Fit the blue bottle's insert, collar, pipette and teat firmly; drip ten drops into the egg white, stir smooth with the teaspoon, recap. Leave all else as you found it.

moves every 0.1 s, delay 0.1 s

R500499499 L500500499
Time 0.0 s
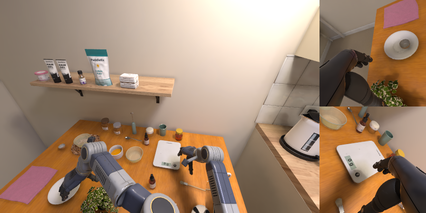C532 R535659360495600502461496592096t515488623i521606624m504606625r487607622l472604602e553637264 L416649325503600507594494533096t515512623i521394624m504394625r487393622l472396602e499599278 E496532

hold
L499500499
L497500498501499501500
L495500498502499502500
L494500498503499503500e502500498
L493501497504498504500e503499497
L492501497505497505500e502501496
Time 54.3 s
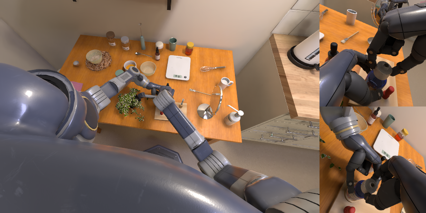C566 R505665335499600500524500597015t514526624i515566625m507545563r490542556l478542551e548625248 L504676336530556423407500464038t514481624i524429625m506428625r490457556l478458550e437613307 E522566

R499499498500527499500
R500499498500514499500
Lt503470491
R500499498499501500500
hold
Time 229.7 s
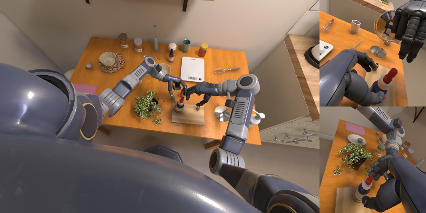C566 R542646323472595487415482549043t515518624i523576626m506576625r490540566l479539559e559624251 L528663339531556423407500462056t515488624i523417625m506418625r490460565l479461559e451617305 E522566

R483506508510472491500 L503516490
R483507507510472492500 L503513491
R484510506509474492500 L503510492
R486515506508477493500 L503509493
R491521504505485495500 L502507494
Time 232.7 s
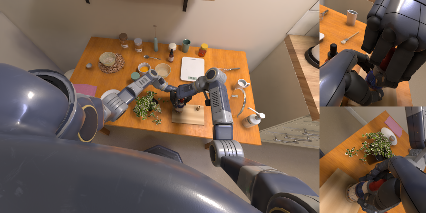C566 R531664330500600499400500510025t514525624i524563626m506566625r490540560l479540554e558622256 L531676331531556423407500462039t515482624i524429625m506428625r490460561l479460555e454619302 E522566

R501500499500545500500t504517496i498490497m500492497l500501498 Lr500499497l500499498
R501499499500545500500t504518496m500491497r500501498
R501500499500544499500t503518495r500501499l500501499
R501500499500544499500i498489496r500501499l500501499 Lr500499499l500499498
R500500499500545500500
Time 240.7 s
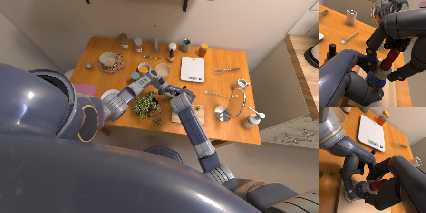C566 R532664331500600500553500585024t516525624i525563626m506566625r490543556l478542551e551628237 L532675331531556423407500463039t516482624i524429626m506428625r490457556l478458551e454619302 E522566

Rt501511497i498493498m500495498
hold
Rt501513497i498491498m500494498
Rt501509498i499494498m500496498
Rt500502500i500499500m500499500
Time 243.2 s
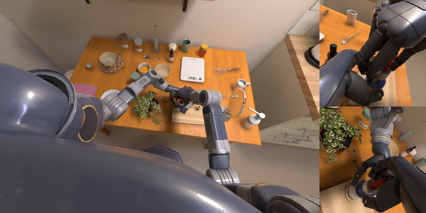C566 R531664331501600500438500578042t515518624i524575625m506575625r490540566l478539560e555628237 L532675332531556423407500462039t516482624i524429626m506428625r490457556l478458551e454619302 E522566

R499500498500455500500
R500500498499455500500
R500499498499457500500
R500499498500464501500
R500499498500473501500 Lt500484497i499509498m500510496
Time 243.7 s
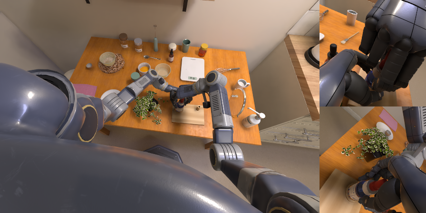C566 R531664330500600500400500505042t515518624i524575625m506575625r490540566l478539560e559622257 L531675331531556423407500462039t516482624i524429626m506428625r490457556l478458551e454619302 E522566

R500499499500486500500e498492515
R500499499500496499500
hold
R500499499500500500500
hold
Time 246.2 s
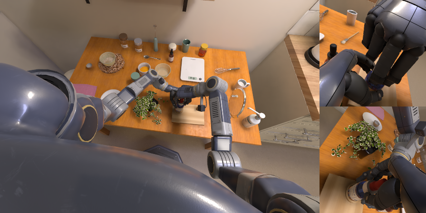C566 R531664330500600500410500543025t515526624i523565625m506567625r490540560l479539555e556626247 L532675331531556423407500462038t515482624i524430625m506428625r490457556l478458551e454619302 E522566

R501500499500545499500t501512497r500501498l500501498
R501500499500544500500t501513497r500501498l500501498
R501500499500543500500t501514496i499492498
R501500499500542500500r499501499l500501499
R501500499500543500500r499501499
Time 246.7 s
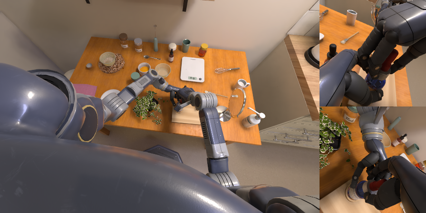C566 R531664331500600499472500596025t515526624i524565625m506567625r490541557l478541552e554629232 L532675331531556423407500462039t515482624i524429626m506428625r490457556l478458551e454619302 E522566

R501500499500544499500i499493498m500492497l500501499
R501500499500544499500
R502500499500538499500
R501500499500529499500
R501499499500517500500t500512497i499494498r500501500
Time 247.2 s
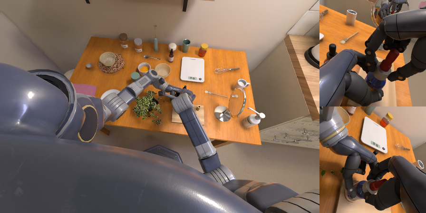C566 R532665331500600500549500587024t515526624i524564625m506566625r490542556l478542551e552628237 L532675331531556423407500463039t515482624i524429626m506428625r490457556l478458551e454619302 E522566

R501499499500507500500t500509498i499495499m500494498
Rt500511498
Rt501513497i498494499m500493498
Rt501512497i499495498m500494498 Lt501482497i498510498m500511497
Rt500505499i500498499m500497499 Lt503470492i498516495m500516494l500500501
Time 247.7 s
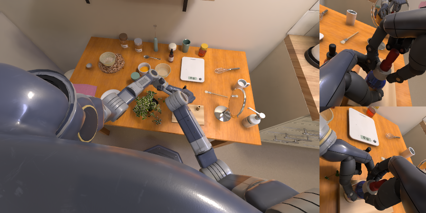C566 R532664331500600500562500578025t515525624i524564625m506566625r490543556l478542551e550628240 L532675331531556423407500463039t516482624i524429626m506428625r490457556l478458551e454619302 E522566

Rt500499500i500501500m500501500 Lt503465489i498519494m499519492
Rt500498500i500502500m500502500 Lt503463489i498520494m499520492
Rt500497500i500503500m500503500 Ll501500500
Rt500496500i500504500m500504500
Rt499494500i500509500m500506500r500498503l500499503 Lt503463488
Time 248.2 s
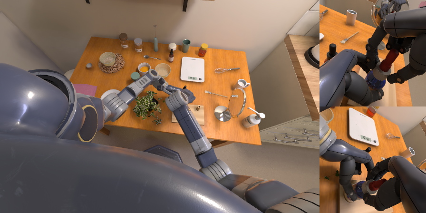C566 R532664331500600500562500578030t515523624i524567625m506568625r490543556l478542551e550628240 L532675331531556423407500462037t516482624i524430625m506429624r490457556l478458551e454619302 E522566

Rt500496500m500505500r500497504
Rt500498500m500504500r500500505l501498506
Ri499501500r500500503l501499504
R500500499500499500500r500500502l500500503
R500500499500491500500r500500502l500500502
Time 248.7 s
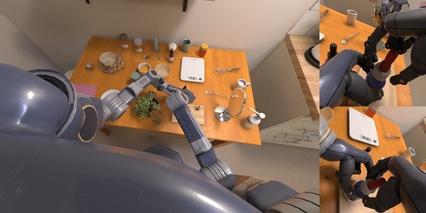C566 R532664331500600500562500578042t515518624i524575625m506575625r490541561l478540556e550628240 L532675331531556423407500462037t516482624i524431625m506429624r490457556l478458551e454619302 E522566

R500500499500480500500r500500502
R500500499500469501500r500500502
R500499499500460501500r500500502l501500501
R500499498500456500500r500500502
R499500499501456500500
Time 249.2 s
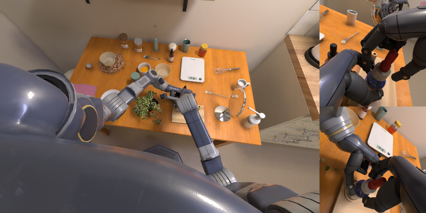C566 R532665331500600499521501598042t515518624i523575625m506574625r490541564l478540558e553629233 L531676332531556423407500462037t516482624i524431625m506429624r490457556l478458551e454619302 E522566

R500500500501456500500r500499501l500499501
R500500499500456500500r500499501
R500499499500456500500
R500499499500455501500
R499499498500454501500
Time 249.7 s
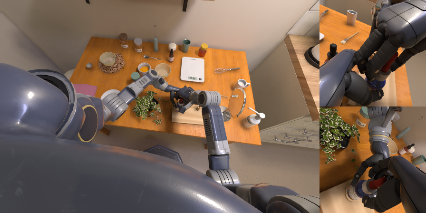C566 R531665331501600500435500576042t515518624i523575625m506575625r490540566l478539560e555628239 L532675331531556423407500462037t515482624i524431625m506429624r490457556l478458551e454619302 E522566

R499499498500454500500
R500500498500454500500
R500500498499454500500
R500499498499460500500
R500499499500468500500
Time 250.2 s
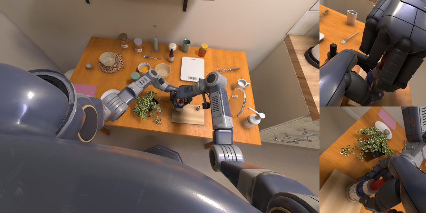C566 R531665330500600500400500506042t515518624i523575625m506575625r490540566l478539560e559622257 L531675331531556423407500462037t515482624i524431625m506429624r490457556l478458551e454619302 E522566

R500499498500480500500
hold
R500499499500499500500
hold
Rt500501500
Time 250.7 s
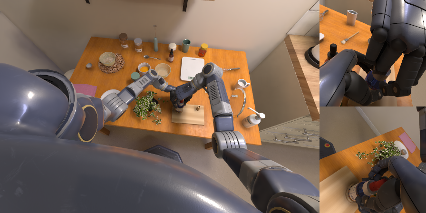C566 R531664330500600500403500474042t515518624i523575625m506575625r490540566l478539560e560617265 L531675331531556423407500462037t515482624i524431625m506429624r490457556l478458551e454620302 E522566

Rt500505500i500496500m500495500
hold
Rt500505500i500496500m500495500
Rt500504500i500496500m500495500
Rt500504500i500496500m500495500
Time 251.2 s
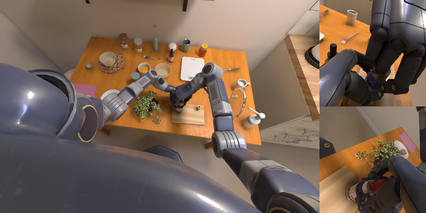C566 R531664330500600500403500474033t515523624i523571625m506570625r490540566l478539560e560617265 L531675331531556423407500462037t515482624i524431625m506429624r490457556l478458551e454619302 E522566

Rt500501500i500496500m500495500
Rt500499500i500496500m501500500
Ri500496500m500501500
Ri500496500
Rt500503500i500501500m500498500
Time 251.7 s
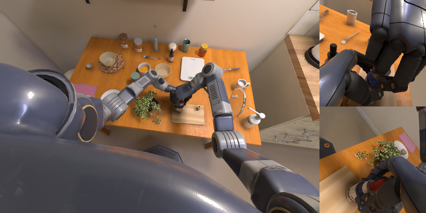C566 R531664330500600500403500474029t515523625i524565625m507568625r490540566l478539560e560617265 L532675331531556423407500462037t516482624i524431625m506429624r490457556l478458551e454619302 E522566

Rt501511498i500497499m500495498r500500498l501501499
Rt501513497i499495498m500493498r500500497l501500497
R500500499500506500500t501513497e496503495
R500500499500517500500t501514496i499493498m499492497r500500497l501500497 Le499497505
R500500499500529500500t501517496i499492498m499491497r500500497
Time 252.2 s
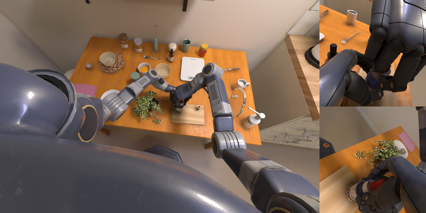C566 R531665330500600500402500478025t515526624i524564625m506567625r490540563l479539557e559618264 L531675331531556423407500462037t515482624i524431625m506429624r490457556l478458551e454619302 E522566

R500500499501539500500l501501497
R501500499501544499500t501518495i499491498m500490496r500500497
R501500499500545500500t502521494i498490497m500488496l500500498
R501500500500546500500t502523493i498489497m500487495r500501497l500500498
R501500500500546499500t502524492i498488496
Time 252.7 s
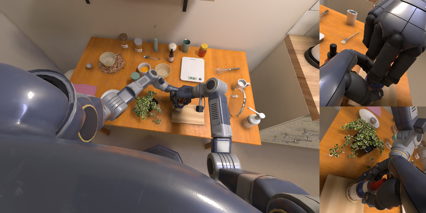C566 R531665330500600500412500548024t515526624i524564625m506567625r490540559l479540554e556626245 L532676332531556423407500462037t515482624i524431625m506429624r490457556l478458551e453619303 E522566

R501500499500545500500l500501498
R501500499500544500500m499486495r500501499
R501500499500544499500
R501500499500544499500
R502500499500544500500r499501499l500501499
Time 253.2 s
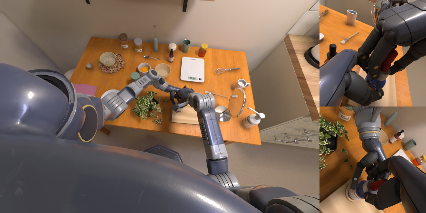C566 R531665331500600499480501598023t515527624i524564625m506567625r490541557l479540551e554629231 L532676331531556423407500462037t516481624i524430626m506429625r490457556l478458551e453619303 E522566

R502501499500545500500
R502500499500542499500
R502500499500535499500t508524492i498490497r500501499
R502500499500524499500
Rt514525493i498492498m499485494
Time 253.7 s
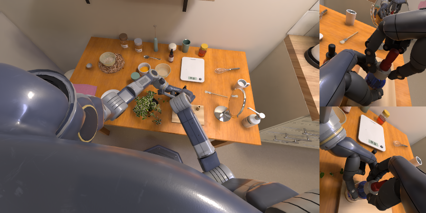C566 R531665331500600501553500585022t508527623i524561624m506567626r490542556l478541551e551628237 L532676331530556423407500463037t516480624i524429626m506428625r490457556l478458551e454619303 E522566

R503500498499504500500 Li497521493m499520492
Rt515525492
hold
Rt509514497i498495498m500491497 Lt502480496i498512497m499512497
Rt500501500i500499500m500499500 Lt500498500i500501500m500501500
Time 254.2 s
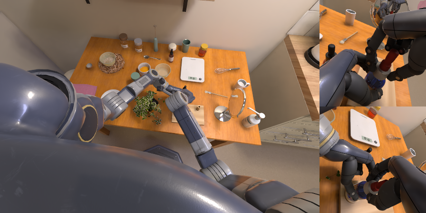C566 R531665331500600501561499579022t508527624i525561625m506567626r490543556l478541550e550628239 L532676331530556423407500464036t515480624i524430626m507428625r490457556l478458551e454619303 E522566

Rt499499500i500501500m500501500 Lt500501500i500499500m500499500
Rt500498500i500503500m500503500 Lt500503500i500498500m500498500
Rt501497500i500504500m500504500 Lt500503499i500497499m500497499
Rt503494500i500509500m500506500r500499502l500499501 Lt500506500i500493499m500494499r500501502l500501501
Rt505487500i501519500m500513499r500499504l500498505 Lt500512500i499484499m500486499l501502503
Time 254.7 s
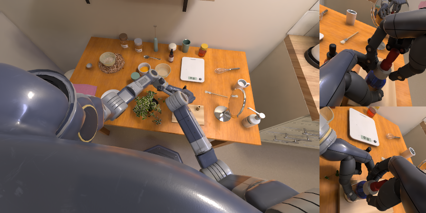C566 R532665331500600500562500579029t508524624i525565625m507570626r490543556l478541550e550628239 L532676331531556423407500463043t515483624i524426626m507425626r490457556l478458551e453619303 E522566

Rt505489500i499516500m500510499r500498507l500499504 Lt500512501r500502506l500502505
Rt504493500i499509500l501498504 Lt500508500i499491500r500501504l500500504
Rt503498500r500500503l501499504 Li500498500l500501503
Ri499500500r500500502l501499504 Lr500500502l500500502
Rr500500502l500501503 Lr500500502
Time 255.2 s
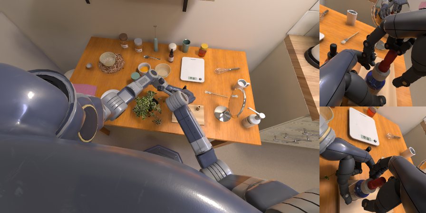C566 R532665331500600500562500579055t514512624i524582625m507582625r490541563l479539556e550628239 L532676332531556423407500462070t515496624i524410625m507411625r490459562l478460556e453619303 E522566

R500495499r500500502l500500502 Lr500500502l501500502
R500487499r500500502l500500501 Lr500500502
R500479499 L499497501r500500502
R500473499 L497491505l500500501
R501469498500500501500 L495484510r500501501
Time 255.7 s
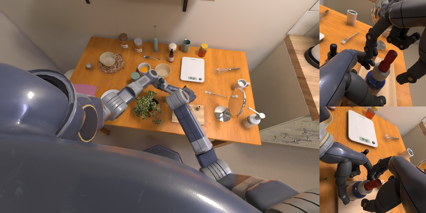C566 R532660331500600500562500579055t515511624i524582625m507582625r490541565l478539559e550627240 L531675332531556423407500462070t515496624i524410625m507411625r490459565l479461559e453619303 E522566

R505468496501499502500 L494478514500499500500
R515472491504498506500 L492469516500498500500
R531477484507496512500 L488459516500497500500
R541481478510495515500 L484454511501494501500
R544482476511495516500 L480456502502488502500
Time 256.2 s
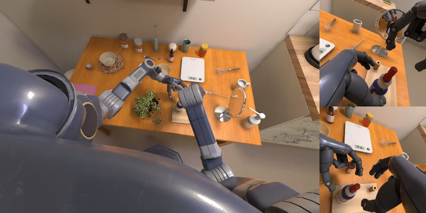C566 R539644327490599506559502581055t515511624i524582625m507582625r490541566l478539559e552628235 L527661340534556424409500459070t515496624i524410625m507411625r490460566l478461559e449618304 E522566

R543483476511494517500 L476459495503483502500e481516460
R543484477511494517500 L473460490503481502500
R543484478511495517500 L472460489504479503500
R535487483509496514500 L478468491503482502500
R524491488507497510500 L485479493502489501500
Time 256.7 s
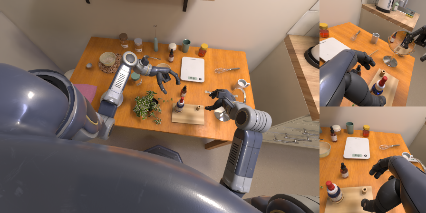C566 R562634316458588523550501587055t515511624i524582625m507582625r490541566l478539559e552628216 L514638340553563443427500432070t515496624i524410625m507411625r490460566l478461559e443626281 E522566

R512496494504498505500 L493490496501495501500
hold
R498500499 L499499499
hold
hold
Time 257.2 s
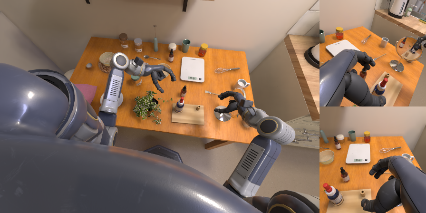C566 R568632313450582527547500588055t515511624i524582625m507582625r490541566l478539559e550628215 L510632338558564450435500424070t515496624i524410625m507411625r490460566l478461559e446628274 E522566

hold
hold
hold
L500500499
hold
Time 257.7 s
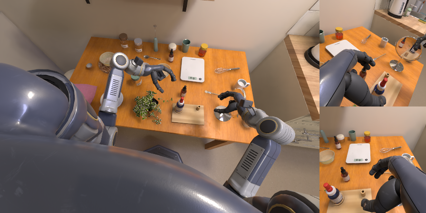C566 R568632313450582527547500588055t515511624i524582625m507582625r490541566l478539559e550628215 L510632338558564450435500424070t515496624i524410625m507411625r490460566l478461559e446628274 E522566

hold
hold
hold
hold
hold
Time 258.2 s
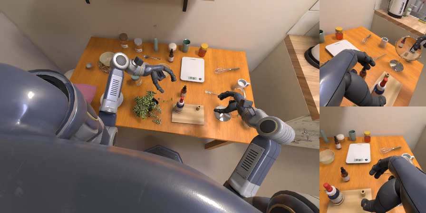C566 R568632313450582527547500588055t515511624i524582625m507582625r490541566l478539559e550628215 L510632338558564450435500424070t515496624i524410625m507411625r490460566l478461559e446628274 E522566

hold
hold
hold
hold
hold
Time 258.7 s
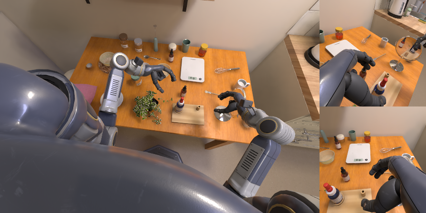C566 R568632313450582527547500588055t515511624i524582625m507582625r490541566l478539559e550628215 L510632338558564450435500424070t515496624i524410625m507411625r490460566l478461559e446628274 E522566

done
